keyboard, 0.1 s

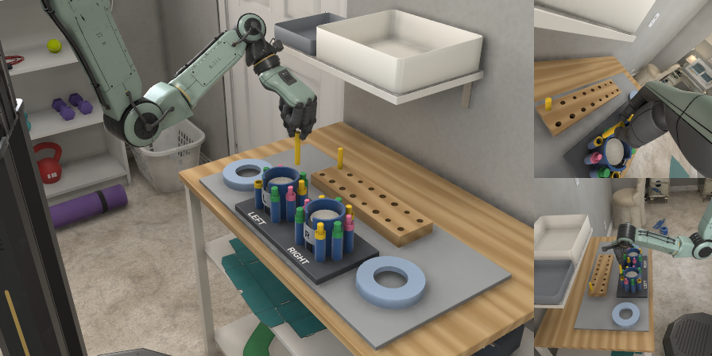R 50 632 1293, 0 100 0, 78 0 -62, 0, tips 20 43 148, 22 71 150, 8 54 76, -14 52 67. Base. Camera 857, -2 51 86, 100 4 0

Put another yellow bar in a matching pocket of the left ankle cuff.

> a4 f8 w2 l1
